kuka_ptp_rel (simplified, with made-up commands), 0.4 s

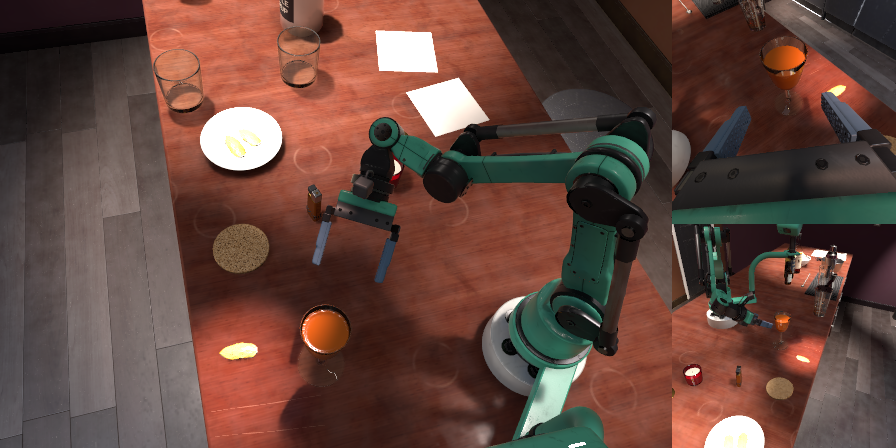R joints 9 21 133 54 109 72, 281 93 154, -19 81 -56, 96 28 7, 76. Camera 162 415 810, 22 -48 -85, -86 -50 6

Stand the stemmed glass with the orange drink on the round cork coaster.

PTP_REL {A1 -1.16, A2 4.37, A3 3.65, A4 1.82, A5 0.44, A6 4.71}
